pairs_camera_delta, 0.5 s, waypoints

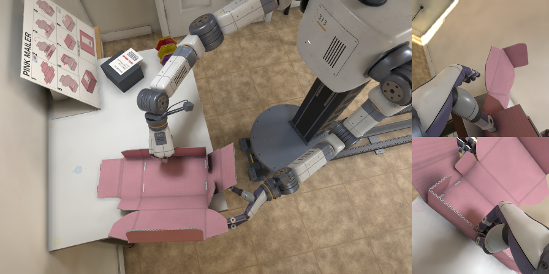R -125 55 972, 0 33 94, 15 93 -33, 0, tips 9 33 123, 21 46 124, 3 45 121, -12 44 119, -28 49 109. L 56 213 890, -99 -12 8, 14 -93 35, 96, tips 15 14 122, 21 -106 124, 4 -106 126, -12 -107 122, -28 -102 104. Camera 1761, -2 -40 -92

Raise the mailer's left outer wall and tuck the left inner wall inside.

R: position x=+0 y=+1 z=+6 rotation rx=+0.1 ry=+0.2 rz=-0.6 thumb thumb_x=-1 thumb_y=+28 thumb_z=-11 index index_x=-3 index_y=-18 index_z=-9 middle middle_x=+2 middle_y=-6 middle_z=-4 ring ring_x=+0 ring_y=-1 ring_z=-1 little little_x=+1 little_y=+0 little_z=-1 | L: position x=-52 y=-17 z=-16 rotation rx=+9.4 ry=+3.2 rz=+3.7 thumb thumb_x=+1 thumb_y=-4 thumb_z=+1 index index_x=+1 index_y=+0 index_z=+0 middle middle_x=+0 middle_y=+0 middle_z=+0 little little_x=-1 little_y=-3 little_z=-2
